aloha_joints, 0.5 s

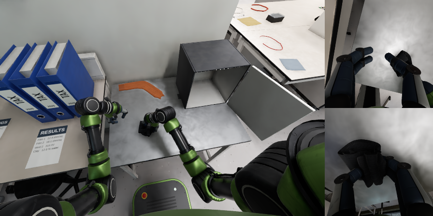R joints -21 1 111 29 -75 141, 475 -5 843, 5 9 -99, -48 -87 -10, 14, tips 0 -26 145, 12 6 147, -12 5 148. L joints 2 8 120 40 -102 120, 523 167 943, 17 0 -99, 30 -95 5, 27, tips 0 22 145, 12 -21 147, -12 -21 146. Torso joints 600. Base. Head -10 55. Camera 102 -13 1595, 56 -10 -82, -17 -98 0
[0.037, 0.142, 2.098, 0.692, -1.781, 2.101, 0.21, 0.000, 0.022, 0.145, 0.012, -0.021, 0.147, -0.012, -0.021, 0.146, -0.366, 0.009, 1.936, 0.503, -1.312, 2.468, 0.11, 0.000, -0.026, 0.145, 0.012, 0.006, 0.147, -0.012, 0.005, 0.148, 0.600, 0.000, 0.000, 0.000, -0.174, 0.961]

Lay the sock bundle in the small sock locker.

[0.037, 0.144, 2.098, 0.692, -1.782, 2.102, 0.21, 0.000, 0.022, 0.145, 0.012, -0.021, 0.147, -0.012, -0.022, 0.147, -0.372, 0.015, 1.916, 0.493, -1.312, 2.472, 0.00, 0.000, 0.008, 0.128, 0.012, -0.021, 0.130, -0.012, -0.024, 0.130, 0.600, 0.000, 0.000, 0.000, -0.173, 0.961]
